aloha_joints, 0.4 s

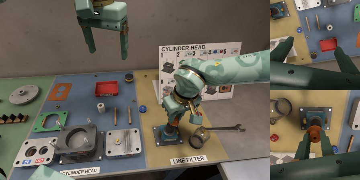R joints 112 10 -123 100 -96 69 -156, 420 -29 151, 0 0 -100, -62 78 0, 22. L joints 118 46 -89 106 156 -128 107, 423 212 380, 0 0 -100, 1 100 0, 92. Torso joints 387. Base. Head 19 47. Camera 125 27 583, 65 22 -73, 33 -95 0
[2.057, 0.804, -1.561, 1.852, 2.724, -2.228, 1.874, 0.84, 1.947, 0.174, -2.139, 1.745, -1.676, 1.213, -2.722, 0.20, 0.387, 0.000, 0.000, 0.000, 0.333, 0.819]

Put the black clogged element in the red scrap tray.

[1.902, 0.672, -1.518, 1.891, 2.552, -2.114, 1.796, 0.51, 2.049, 0.380, -2.165, 1.889, -1.671, 1.249, -2.595, 0.00, 0.387, 0.000, 0.000, 0.000, 0.331, 0.818]
